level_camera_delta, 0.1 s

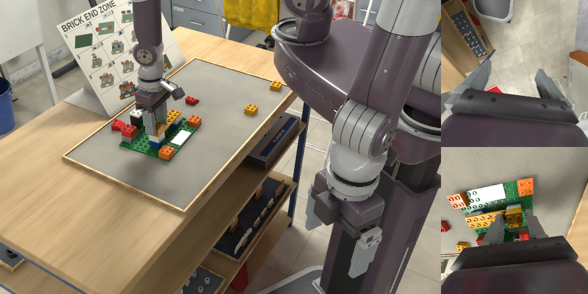R -165 753 1033, 1 100 0, -43 0 -90, 46. L 185 573 479, 0 100 0, 49 0 -87, 94. Base. Camera 832, 1 62 78, 100 -1 0

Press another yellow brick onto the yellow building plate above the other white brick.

R500500500500500500500 L500500500
